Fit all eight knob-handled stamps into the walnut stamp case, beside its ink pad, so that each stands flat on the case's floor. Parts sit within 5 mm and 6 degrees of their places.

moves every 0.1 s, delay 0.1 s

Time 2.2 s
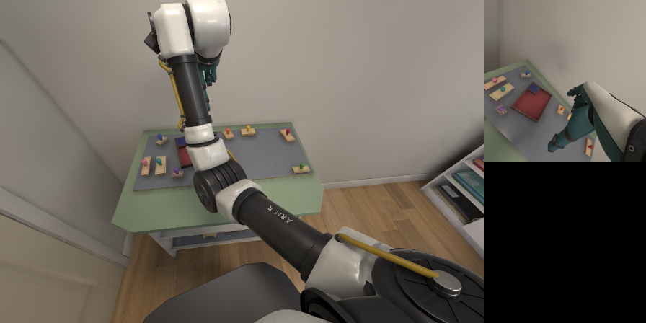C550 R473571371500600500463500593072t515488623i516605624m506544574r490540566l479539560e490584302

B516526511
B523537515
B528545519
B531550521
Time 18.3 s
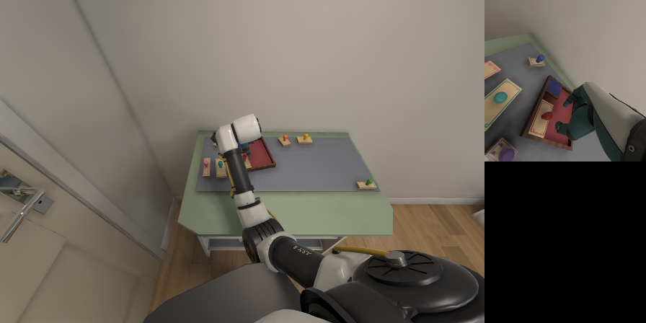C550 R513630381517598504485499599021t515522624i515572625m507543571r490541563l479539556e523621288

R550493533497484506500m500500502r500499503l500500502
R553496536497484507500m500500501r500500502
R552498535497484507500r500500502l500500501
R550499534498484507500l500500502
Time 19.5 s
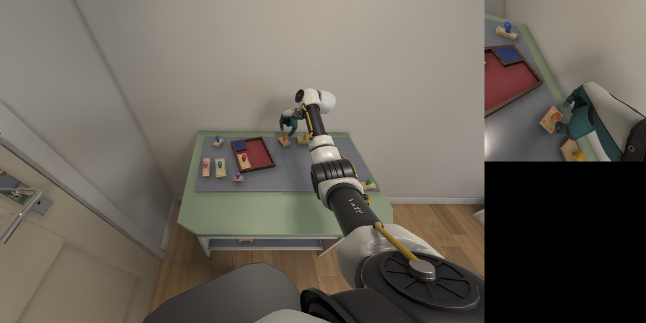C550 R555636410499600499444500583021t515522624i515572625m507543574r490540566l479539560e560594313

hold
hold
R499502499t500505500i500495500
R499506499
R499510498i500495500
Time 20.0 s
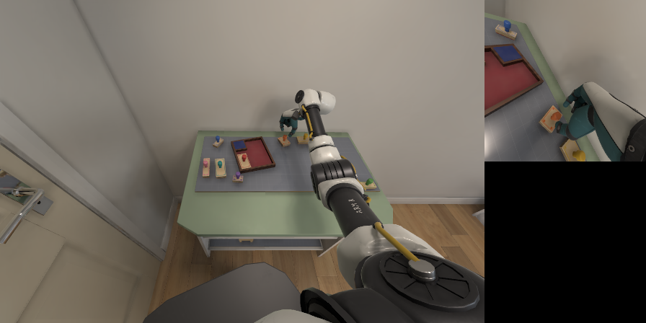C550 R555637411499600499444500583018t515524624i515570625m507543574r490540566l479539560e559594313

R500512498t500504500i500494500
R500510498t500504500
R499505498t500504500i501494500
Rt500504500i501494500
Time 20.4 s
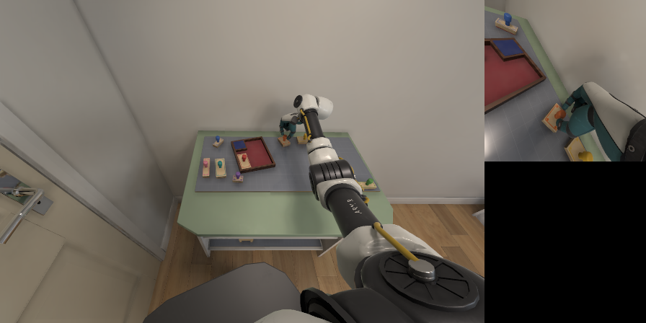C550 R555642411499600499444500583009t515529624i515564626m507543574r490540566l479539560e559595313

Rt500504500i501494500
Rt500501499i500498499
Rt501505498i501494497m500500499r500500499l500500499
Rt501508498i501492497m500500497r500500497l500500497
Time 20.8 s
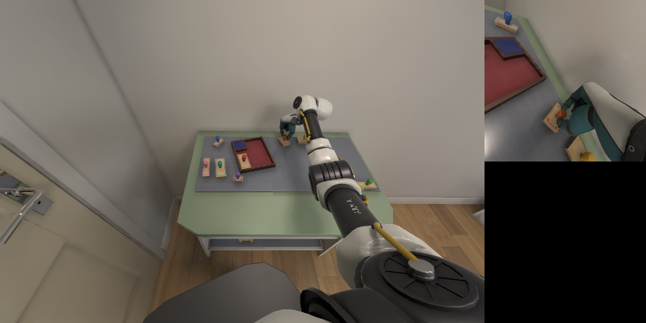C550 R555642411499600500444500583007t515530624i516561626m507544574r490540566l479539559e559595313

Ri501493498
Rm500500497r500500497
Rm500500497r500500497l501500498
Rm500500497l501501498
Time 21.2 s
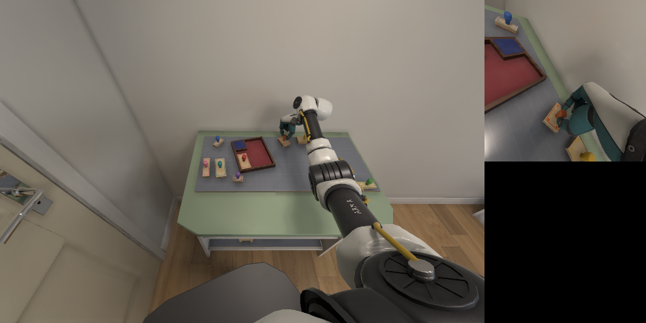C550 R555642411499600499444500583006t515531624i516560625m507544570r490540563l479539557e559595313

Rm500500497r500500497l501501498
Rm500500497r500500497l500500498
hold
R499494498m500500497r500501498l500500498
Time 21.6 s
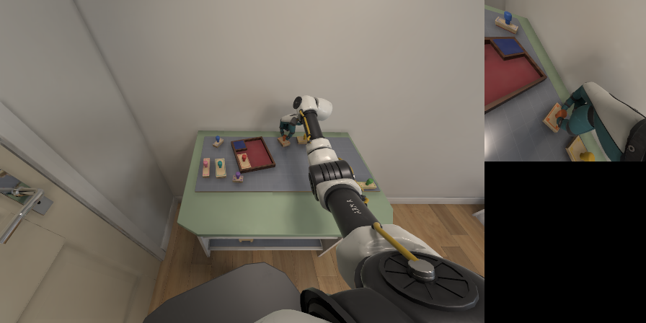C550 R555642411499600499444500583006t515531624i516560625m507544566r490540559l479540554e559595313

R498487497
R490480496501501499500
R478476494500503499500m500501499r500501499l500501499
R462477492500504500500
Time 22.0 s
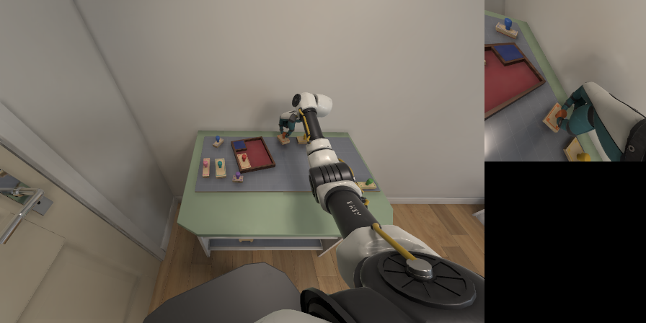C550 R551636410500600500446500584006t515531624i516560625m507544564r490541558l479540552e558598312

R447484489500505500500
R440492487499506500500r499501499
R442497488499506501500
R451500490500504501500
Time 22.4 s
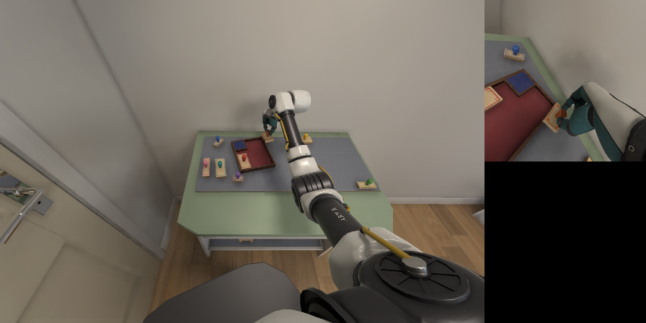C550 R528632405500600499453500588006t515531624i516560625m507545564r490542557l478541552e545605309

R461503492500503500500
R473505494
R484506496500501500500
R492504497
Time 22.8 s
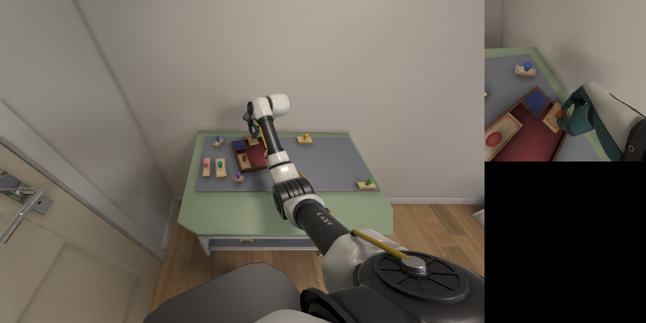C550 R515634403500600499456501590006t515531624i516560625m507545564r490542557l478541552e536607307

R497501498
hold
hold
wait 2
R499500499500500499500
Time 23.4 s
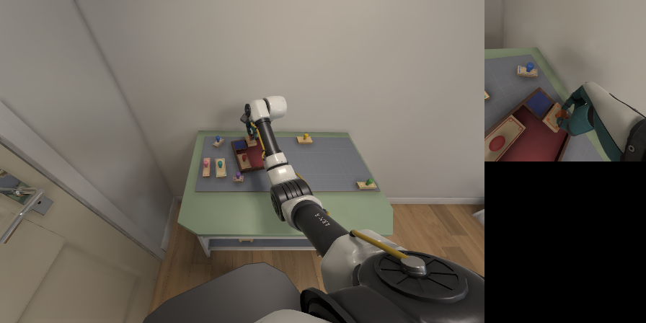C550 R515635403499600499456501590006t515531624i516560625m507545564r490542557l478541552e535607306

R499501499
R499502498
R500503498
R499503499
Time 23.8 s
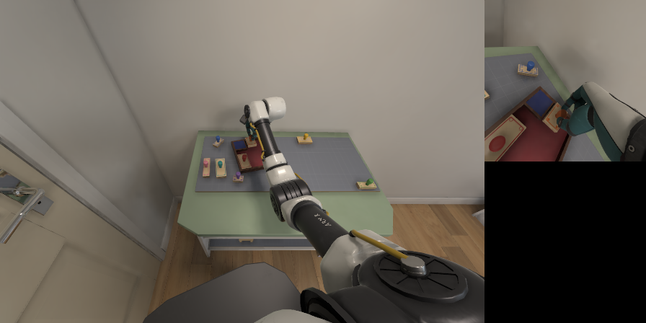C550 R515637403500600499456501590006t515531624i516560625m507545564r490542557l478541552e535608306

R498503500
R498503500
R498503499
R499503499
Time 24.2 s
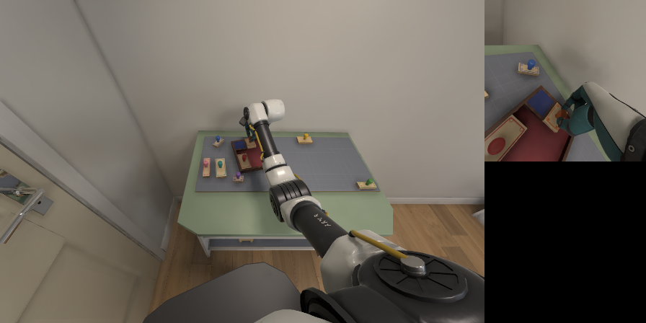C550 R514639403500600499456501590006t515531624i516560625m507545564r490542557l478541552e535608306

R499502499
R500501499
hold
hold
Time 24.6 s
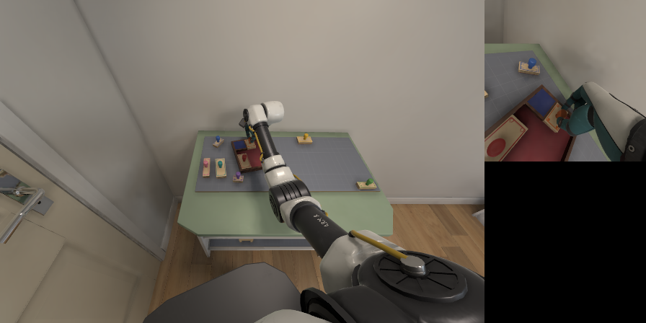C550 R514641403500600499456501590006t515531624i516560625m507545564r490542557l478541552e534608306

hold
Rt500503499i500496499
Rt500499500i500499500
R499496499t500498500i500502500
R499495498t500496500i500504500
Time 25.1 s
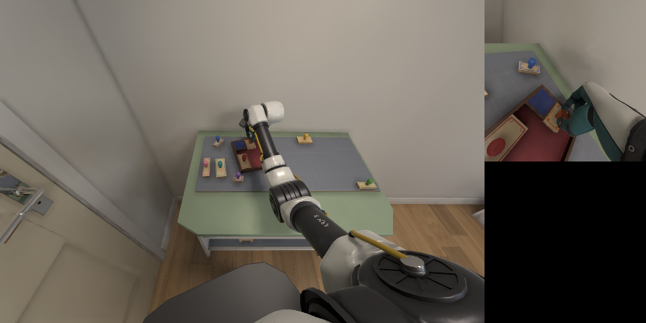C550 R514640403500600499456501590008t515530624i515561626m507545564r490542557l478541552e534608306

R498493497t500491500i500511500m500500502r500500502l500500502
R496490495t500493500m500498504r500499504l500499504
R490486488500496500500i499506500m500499503l500499503
R482484479500491500500t500499500m499499507r501497504l501498503
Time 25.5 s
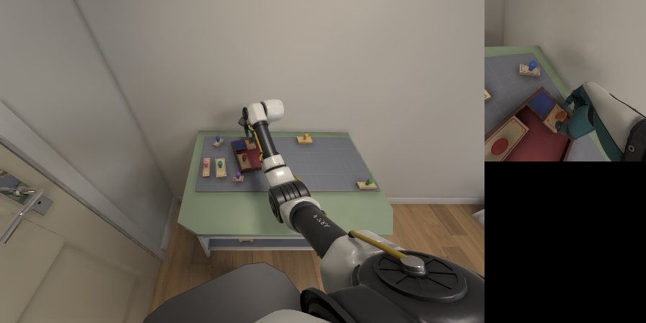C550 R512637401500600499454501589020t515522624i515571626m507543567r490541560l478540555e534609305

R472486469500486500500m499500506r500498504l501499503
R465489462500481500500m499500506l501499503
R462494457500479500500m500500502r500500502
R462497457500479500500m500500502r500500502l500500502
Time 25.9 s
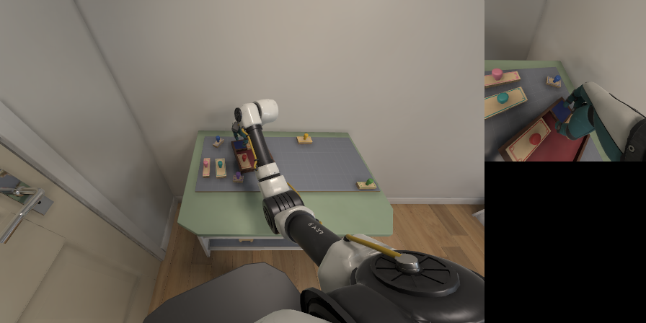C550 R498633387501600500433500574020t515522624i515571626m506543573r490539564l479539558e529615298

R465500461500481500500r500501502
R470500467500483501500
R475502472500488501500
R481502478500493500500
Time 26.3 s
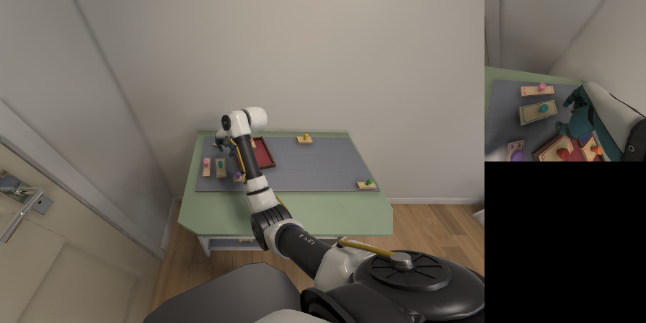C550 R485634372500600501417499556020t515522624i515571626m506543574r490540566l478539559e521619291

R487504485499496500500
R492503492
R497502496
R499500498
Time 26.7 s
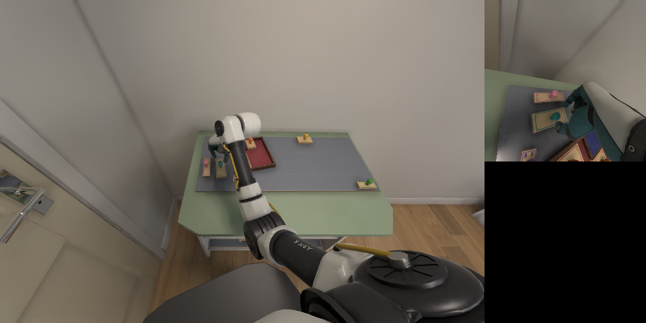C550 R482635368500600500415500553020t515522624i515571626m506543574r490540566l478539559e518620288

hold
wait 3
R499499500
hold
hold
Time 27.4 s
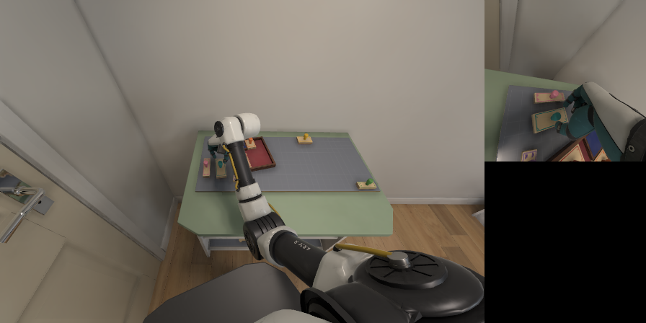C550 R481636369500600500415500553020t515522624i515571626m506543574r490540566l478539559e518620288

hold
R500502498t500505500i500494500
R500506498
R500511499t500505500i500494500
R500512499t500505500i501494500
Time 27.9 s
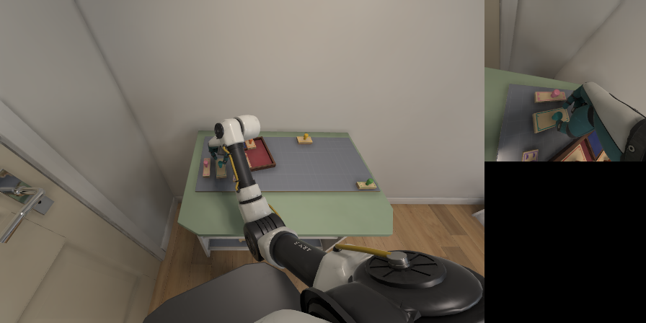C550 R481639368500600500415500553013t515527624i515566626m506543574r490540566l478539559e518620287

R499510499t500504500i501494500
R499506499t500504500i501494500
Rt500504500i500494500
Rt500501499i500498499
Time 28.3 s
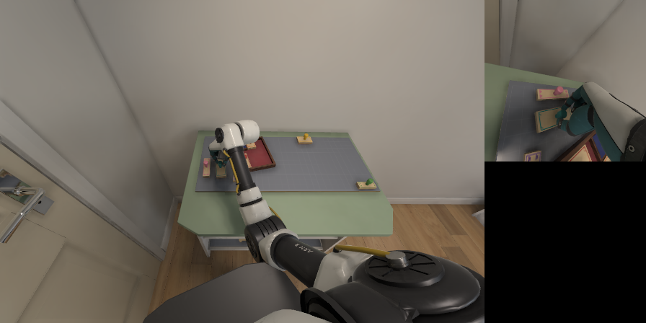C550 R481642369500600500415500553007t515530625i516561626m506543574r490540566l478539559e519621286

R500499498t501506498i501494498m500500499r500500499l501500499
Rt501508498i502492497m500500497r500500497l501500497
Ri501492497
Rm500500497r500500497
R500495499m500500497r500500497l501500498
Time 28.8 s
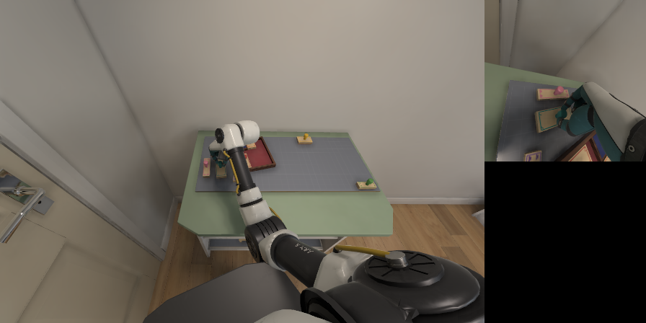C550 R481642368500600500415500553006t515531624i516560625m506543572r490540563l479539557e519621285

R500488499i501492498m500500497l501500498
R502477502m500500497r500500497l500500498
R506466505t500508498m500500497r500500497l500500498
R517459512500498500500
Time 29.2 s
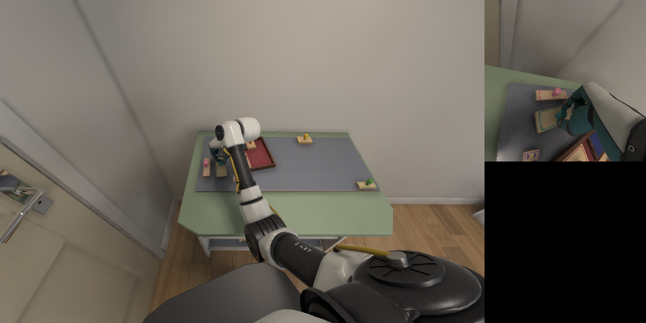C550 R482636369500600500415500553006t515531624i516560625m506544568r490540560l479539555e519619289

R531459522500497500500m500500497r500501498l500501498
R543468531500497500500
R550480536500497500500
R553490538500497500500t501508498m500501498r500501499l500501499
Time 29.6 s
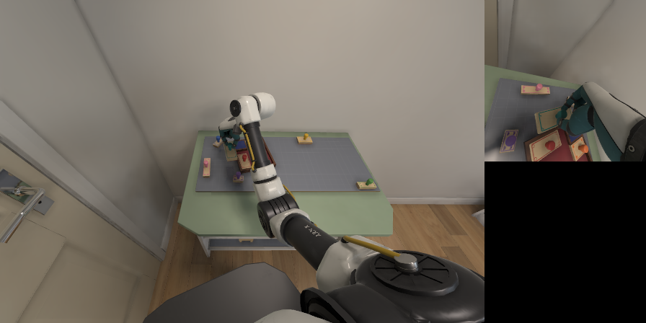C550 R497622380500600500413500550006t515531624i516560625m506544565r490541558l479540552e534610304

R553495539500497500500
R548503536501497500500
R541513530501497500500r499501499l500501500
R529522520
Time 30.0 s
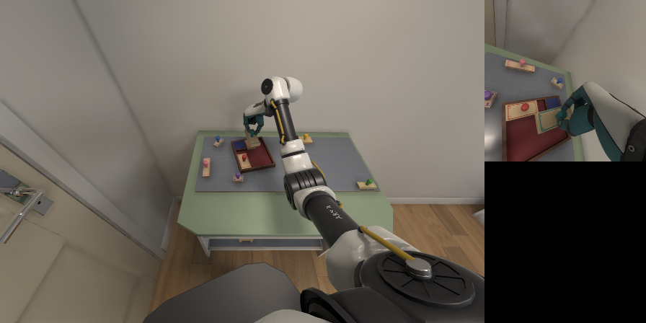C550 R519622396500600499411500545006t515531624i516560625m506545564r490541557l478541552e547598314

R515527510501499500500
R506526503
R501518499
R499509498
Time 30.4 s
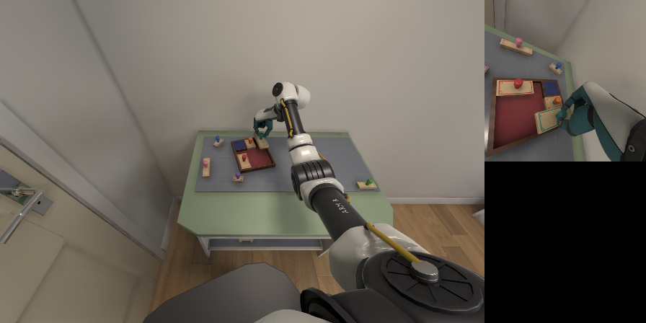C550 R525634401500600500410500544006t515531624i516560625m506545564r490542557l478542552e548597314

R499503498
hold
hold
hold
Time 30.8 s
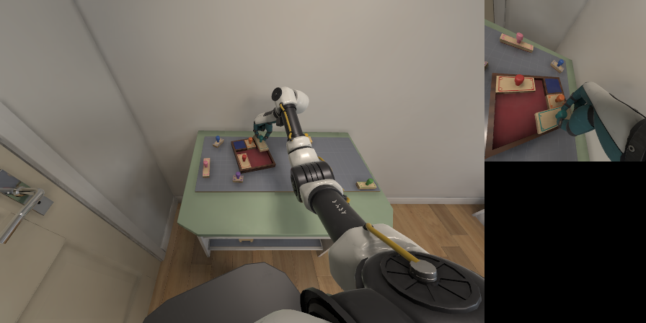C550 R525636401500600500410500544006t515531624i516560625m506545564r490542557l478542552e548597314

hold
hold
R499497498
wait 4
R499498499499501499500
R499499499499502499500
R499499498500503499500
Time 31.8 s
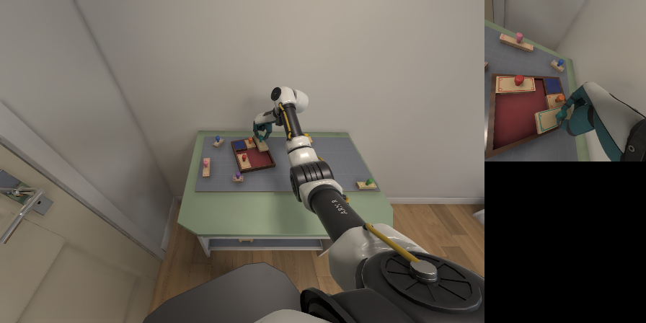C550 R525636401500600499411501545006t515531624i516560625m506545564r490542557l478542552e547597314

hold
hold
hold
R499498499
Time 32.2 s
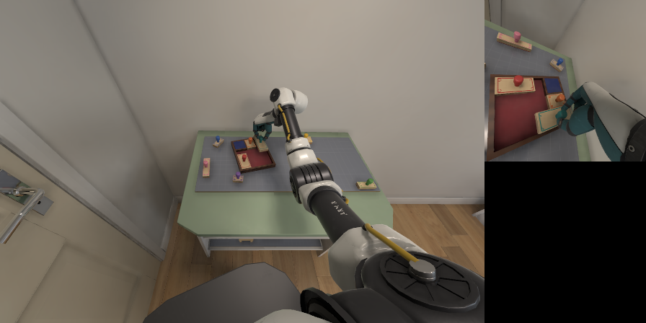C550 R525636401501600499412501547006t515531624i516560625m506545564r490542557l478542552e547598313

hold
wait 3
R500500499499501500500
R500502499t502508498i501493498r500501500
R499502498500500499500
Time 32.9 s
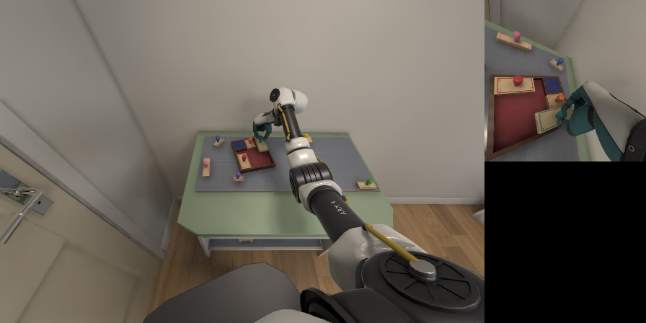C550 R525637401501600498412502548006t515531624i516560625m506545564r490542557l478542552e547598314

R499502498
R499502499
R500502500
R500502500
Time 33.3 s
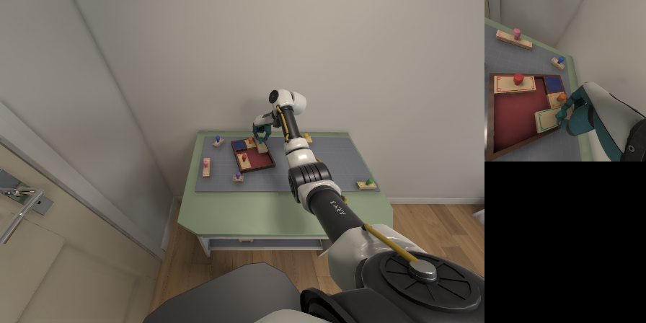C550 R525638401502600498412502547006t515531624i516560626m506545564r490543557l478542552e546598314

R500502500
R500502499
R500501499
R499501499
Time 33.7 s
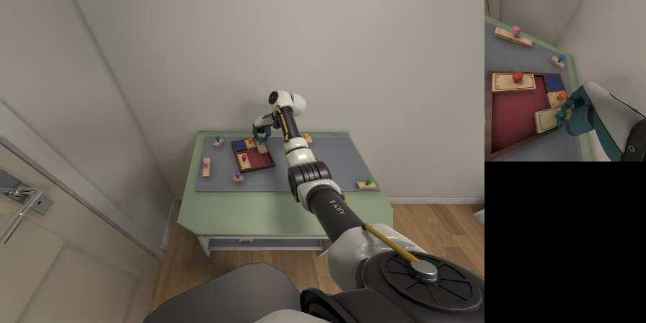C550 R525640401502600498412502547006t515531624i516560625m506545564r490543557l478542552e546597314

hold
R500497498
hold
hold
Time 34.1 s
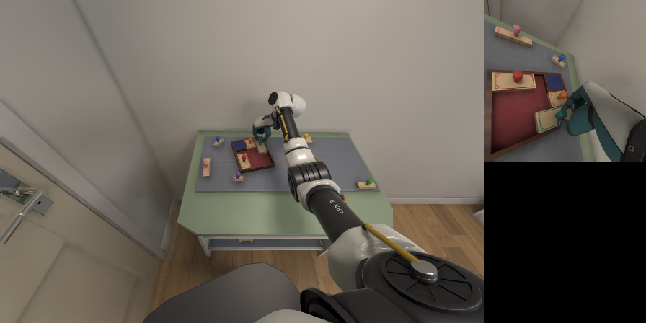C550 R525640401502600499412502547006t515531624i516560625m506545564r490543557l478542552e546598314

hold
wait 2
R499498499
R499499498
R499499498
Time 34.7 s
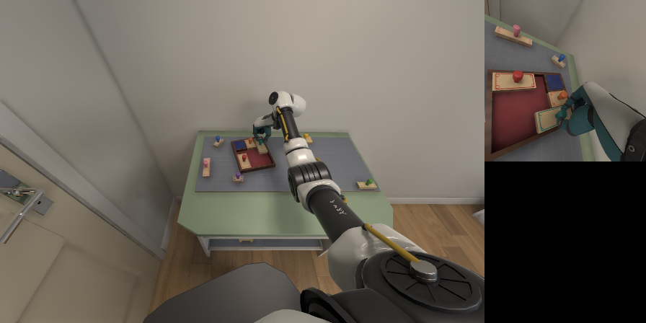C550 R525640401502600498412502547006t515531624i516560625m506545564r490543557l478542552e546598314

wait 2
Rt501506498i501495498
Rt500502500i500499500
R499496498t500499500i500501500
R499495498t500496500i499503500
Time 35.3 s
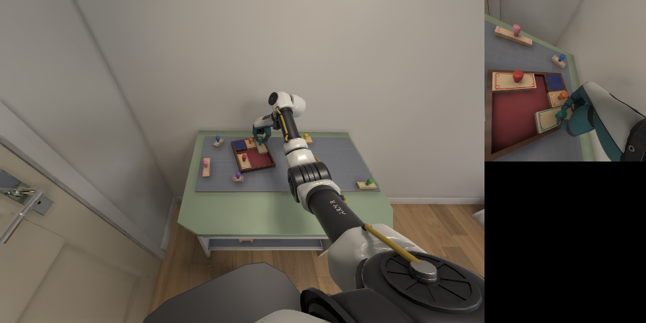C550 R525641401502600499412502547008t515530625i516561626m506545564r490543557l478542552e546598314

R500491498t500495500i499506500m500500501
R501485498t500490500i499511500m500498504r500498503l501498503
R504475496t500494500i500509500m500498505r500497504l500499503
R511466493500498500500t500497500i500505500m500498505r500498507l501498505
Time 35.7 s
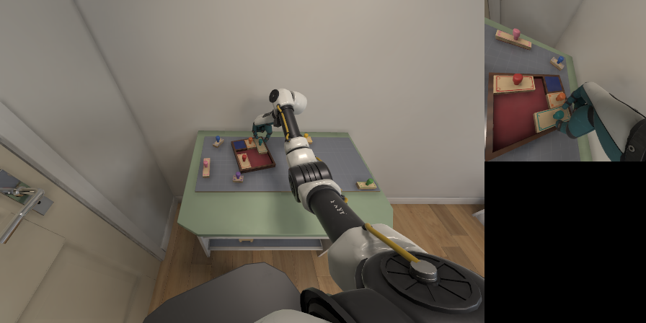C550 R526635401502600499412502547020t515522625i515570626m506543567r490541559l478540554e547597314

R527469485500496501500m500500506l500500503
R543478477500494501500m500501505r500500504l500500503
R554489471500492501500m500500502l500500502
R557495469500491501500m500501502r500500502
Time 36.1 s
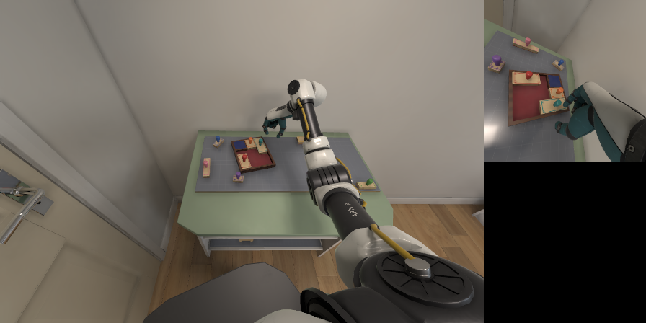C550 R542625392501600499408501540020t515522625i515572626m507543573r490540565l478540558e565598309

R558499469500491500500
R558499469500492500500l501500501
R558498468500492501500
R557498468499491501500l501499501
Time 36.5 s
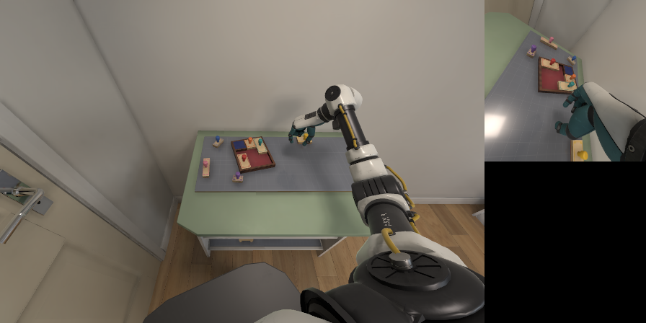C550 R567626379501600500404501528021t515522625i515572626m507544574r490540566l479540559e590592297

R558498469500491501500
R557499470500492501500
R558499469500492500500
R557501468500491500500
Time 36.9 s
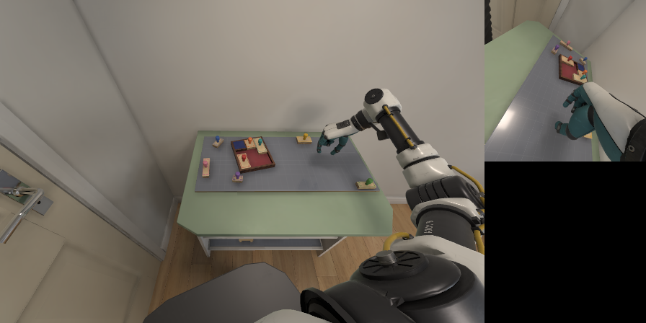C550 R592626367500600500401500515021t515522625i515572626m507544574r490540566l479539560e607577287

R556502469500491500500
R554504469499492501500
R549506472499493501500
R543509475500495500500
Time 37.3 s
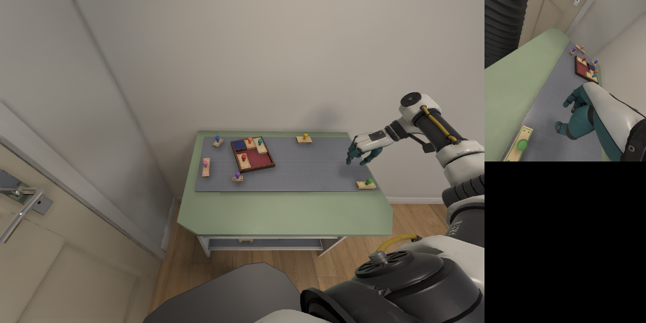C550 R616628355499600500400499504021t515522625i515572626m507544574r490540566l479539560e611569284

R533512479500497499500
R523513484
R512512489
R504510494
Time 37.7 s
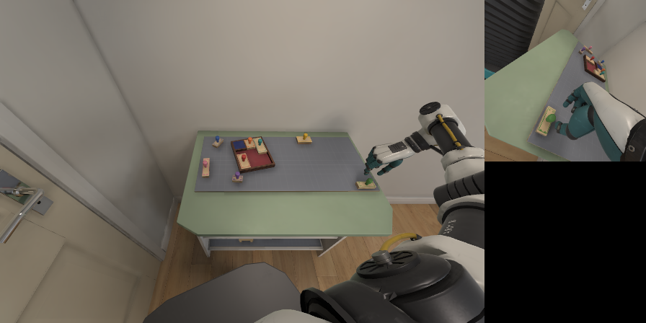C550 R627634348499600500400499501021t515522625i515572626m507544574r490540566l479539560e609573286

hold
R497500497500499500500
hold
hold
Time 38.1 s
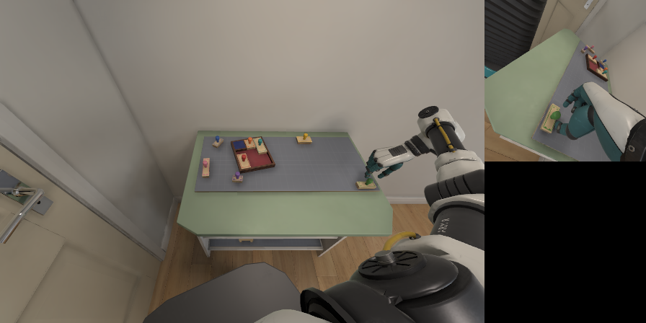C550 R628636348499600500400499500021t515522625i515572626m507544574r490540566l479539560e607574288

hold
hold
R496498497
R495498497
hold
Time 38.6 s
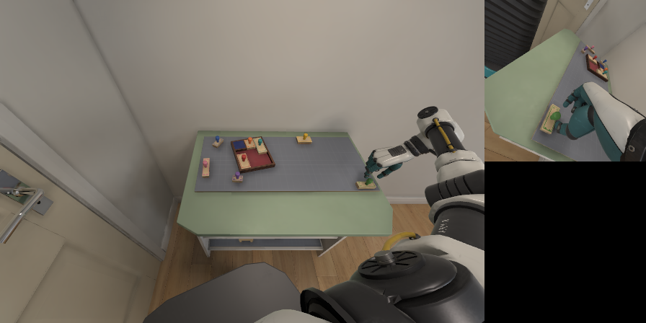C550 R627636348499600500400499500021t515522625i515572626m507544574r490540566l479539560e608574287

hold
R498501497t500506500i500494500
R498505497
R497509496t500506500i500493500
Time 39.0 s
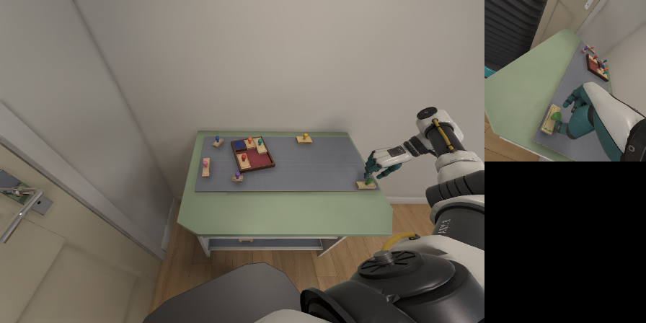C550 R627637348499600500400499500015t515526625i515568626m507544574r490540566l479539560e608575287

R497511496t500505500i501493500
R497509496t500505500i501493500
R497504497t500505500i501493500
R497501497t500500499i501493500
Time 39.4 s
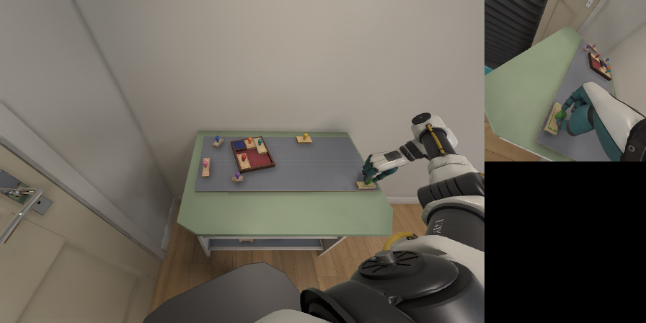C550 R627642347499600500400499500007t515530625i516561626m507544574r490540566l479539560e606577288

Rt500503499i500496499
Rt501508498i501493497m500500498r500500498l500501498
R498498498t501511498i501493497m500500497r500500497l500500497
Ri501492497
